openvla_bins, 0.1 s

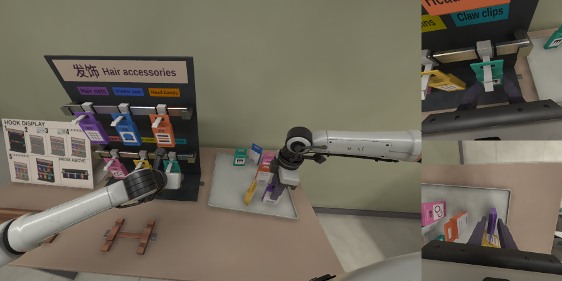R 246 202 552, 1 79 62, -23 60 -76, 33. L -155 152 586, 4 19 98, 100 3 -4, 57. Base. Head -18 38. Camera 577, 0 -79 -62

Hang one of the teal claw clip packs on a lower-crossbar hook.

128 128 128 128 128 128 66 128 129 129 128 128 128 105 128 128 128 128 128
